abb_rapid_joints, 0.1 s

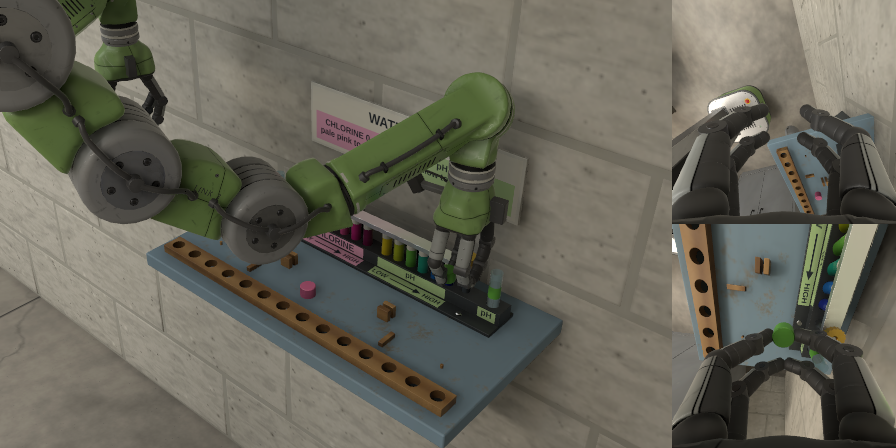R joints 20 31 12 65 127 139 97, 576 -381 97, -1 0 -100, 99 16 -1, 18, tips 19 -17 146, 18 17 146, -18 6 142, -18 -6 142. L joints 6 -19 86 42 126 140 -80, 495 243 155, 0 0 -100, 94 -34 0, 34, tips 19 25 147, 18 -25 147, -18 -25 147, -18 25 147. Torso joints 797. Base. Camera -230 -861 770, 63 56 -54, 66 -75 1
T_ROB_R: MoveAbsJ [20.4,30.8,11.9,65.5,126.6,139.2,97.2], vmax, fine, tool0;
T_ROB_R: g_MoveTo 18.1;
T_ROB_R: Set_thumb [18.5,-17.0,146.1];
T_ROB_R: Set_index [18.4,17.1,145.6];
T_ROB_R: Set_middle [-18.4,6.1,141.9];
T_ROB_R: Set_ring [-18.4,-5.8,142.0];
T_ROB_L: MoveAbsJ [6.4,-19.1,86.2,41.8,126.1,139.9,-80.1], vmax, fine, tool0;
T_ROB_L: g_MoveTo 33.9;
T_ROB_L: Set_thumb [18.7,24.9,146.9];
T_ROB_L: Set_index [18.4,-25.1,146.9];
T_ROB_L: Set_middle [-18.4,-24.8,146.5];
T_ROB_L: Set_ring [-18.4,24.7,146.5];
Set_torso [797.4];
Set_base [0.0,0.0,0.0];

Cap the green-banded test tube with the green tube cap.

T_ROB_R: MoveAbsJ [21.6,42.2,7.5,54.8,132.0,131.7,92.0], vmax, fine, tool0;
T_ROB_R: g_MoveTo 3.2;
T_ROB_R: Set_thumb [18.5,-3.5,140.9];
T_ROB_R: Set_index [18.4,-0.8,138.9];
T_ROB_R: Set_middle [-18.4,-0.8,138.8];
T_ROB_R: Set_ring [-18.4,1.1,138.9];
T_ROB_L: MoveAbsJ [6.4,-19.2,86.4,41.8,126.1,140.0,-80.1], vmax, fine, tool0;
T_ROB_L: g_MoveTo 33.7;
T_ROB_L: Set_thumb [18.8,25.4,146.7];
T_ROB_L: Set_index [18.4,-25.4,147.1];
T_ROB_L: Set_middle [-18.4,-24.4,146.6];
T_ROB_L: Set_ring [-18.4,25.0,146.6];
Set_base [-0.1,-0.1,0.0];
